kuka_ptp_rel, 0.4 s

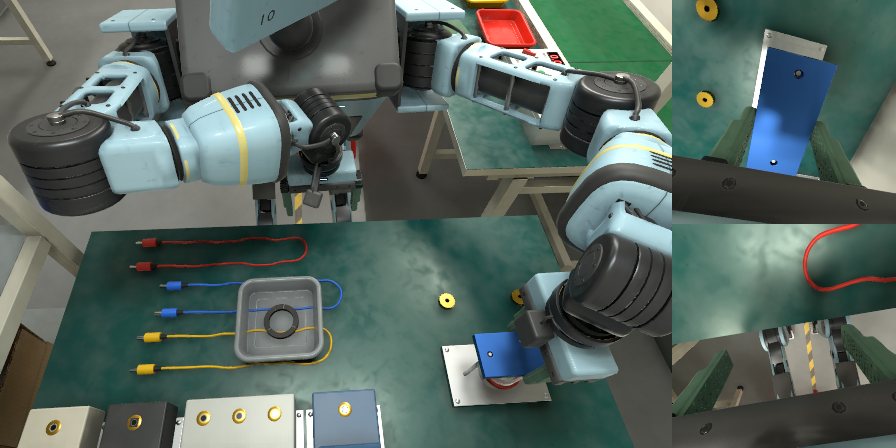R joints 144 6 -93 122 105 -79 115, 305 33 47, 0 1 -100, 0 -100 -1, 110. L joints 143 36 -96 71 102 -99 -57, 626 272 130, 0 -1 -100, 100 -4 0, 55. Torso joints 265. Base. Camera 739 -3 644, -55 8 -83, 11 99 2

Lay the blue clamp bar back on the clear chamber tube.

L: PTP_REL {A1 -0.96, A2 0.43, A3 -0.01, A4 0.95, A5 -0.53, A6 0.91, A7 0.42}
L: GRIP(49.6)
